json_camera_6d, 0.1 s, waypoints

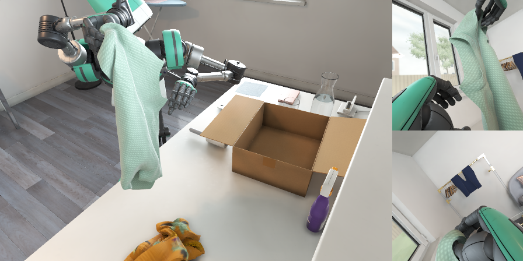R -210 -219 655, 49 63 -61, -86 21 -47, 0, tips 16 44 122, 20 59 126, 4 57 125, -12 51 122, -27 54 109. L -82 -76 921, -33 87 -36, -20 31 93, 46, tips 15 -16 124, 21 -78 126, 4 -77 125, -13 -78 121, -27 -80 110. Camera 852, -5 -79 -60
{"right": {"position": [-0.210, -0.219, 0.655], "rotation": [0.171, -0.748, -0.641, -0.857, 0.208, -0.471], "gripper": 0.000, "thumb": [0.016, 0.044, 0.122], "index": [0.020, 0.059, 0.126], "middle": [0.004, 0.057, 0.125], "ring": [-0.012, 0.051, 0.122], "little": [-0.027, 0.054, 0.109]}, "left": {"position": [-0.082, -0.076, 0.921], "rotation": [-0.923, -0.379, -0.069, -0.198, 0.313, 0.929], "gripper": 0.046, "thumb": [0.015, -0.016, 0.124], "index": [0.021, -0.078, 0.126], "middle": [0.004, -0.077, 0.125], "ring": [-0.013, -0.078, 0.121], "little": [-0.027, -0.080, 0.110]}}

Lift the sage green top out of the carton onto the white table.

{"right": {"position": [-0.210, -0.220, 0.656], "rotation": [0.177, -0.748, -0.639, -0.864, 0.193, -0.465], "gripper": 0.000, "thumb": [0.018, 0.065, 0.112], "index": [0.020, 0.042, 0.118], "middle": [0.005, 0.050, 0.122], "ring": [-0.012, 0.052, 0.122], "little": [-0.027, 0.054, 0.109]}, "left": {"position": [-0.078, -0.075, 0.924], "rotation": [-0.890, -0.432, -0.145, -0.285, 0.279, 0.917], "gripper": 0.046, "thumb": [0.015, -0.016, 0.124], "index": [0.021, -0.077, 0.126], "middle": [0.004, -0.077, 0.125], "ring": [-0.012, -0.078, 0.121], "little": [-0.027, -0.080, 0.110]}}
